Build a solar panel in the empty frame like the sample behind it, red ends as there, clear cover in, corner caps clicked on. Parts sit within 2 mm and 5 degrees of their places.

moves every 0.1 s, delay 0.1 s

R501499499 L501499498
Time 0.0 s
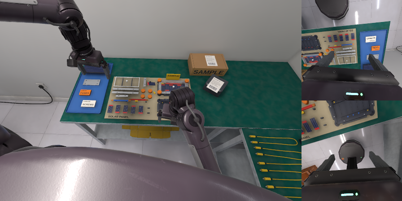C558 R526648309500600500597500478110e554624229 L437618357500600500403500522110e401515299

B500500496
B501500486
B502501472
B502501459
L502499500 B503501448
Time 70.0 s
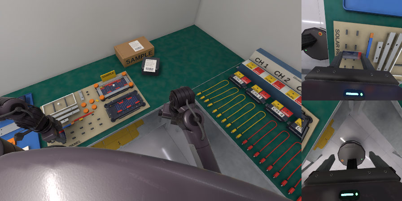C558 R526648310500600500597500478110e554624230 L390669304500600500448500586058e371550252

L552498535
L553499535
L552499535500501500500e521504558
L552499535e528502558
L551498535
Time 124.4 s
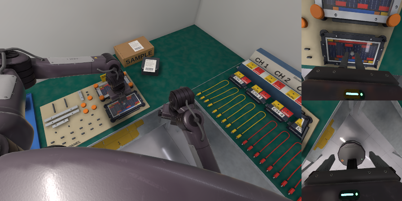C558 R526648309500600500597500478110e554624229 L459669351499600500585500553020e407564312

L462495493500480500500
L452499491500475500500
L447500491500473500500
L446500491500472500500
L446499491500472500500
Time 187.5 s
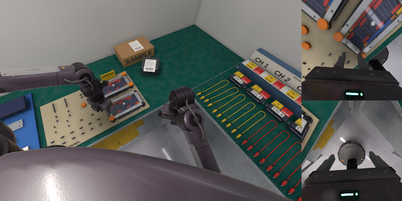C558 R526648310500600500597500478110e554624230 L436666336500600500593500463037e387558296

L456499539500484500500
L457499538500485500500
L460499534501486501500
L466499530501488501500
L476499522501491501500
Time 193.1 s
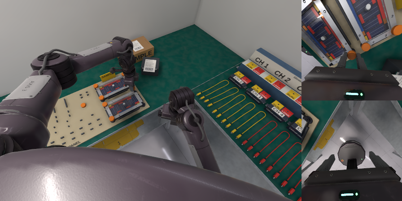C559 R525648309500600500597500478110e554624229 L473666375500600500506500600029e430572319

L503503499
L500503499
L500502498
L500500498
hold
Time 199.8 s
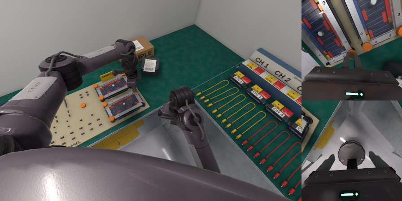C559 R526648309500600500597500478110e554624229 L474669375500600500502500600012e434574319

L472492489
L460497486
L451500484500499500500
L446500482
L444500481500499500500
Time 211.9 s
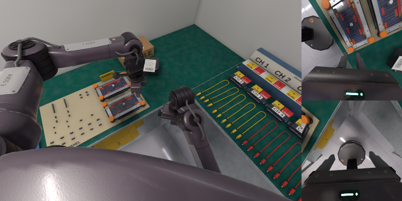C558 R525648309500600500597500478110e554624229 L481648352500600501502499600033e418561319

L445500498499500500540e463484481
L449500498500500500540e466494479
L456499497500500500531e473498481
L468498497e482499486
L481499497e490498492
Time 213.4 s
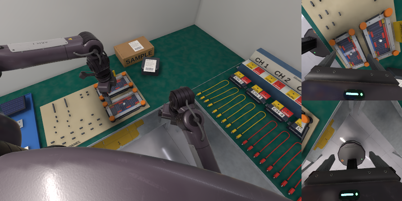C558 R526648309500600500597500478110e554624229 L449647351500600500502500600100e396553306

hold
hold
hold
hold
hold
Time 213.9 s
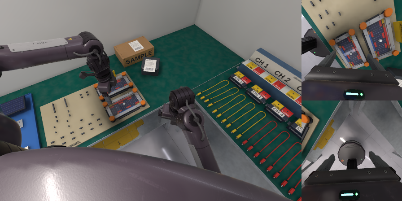C558 R526648309500600500597500478110e554624229 L449647351500600500502500600100e396553306

done
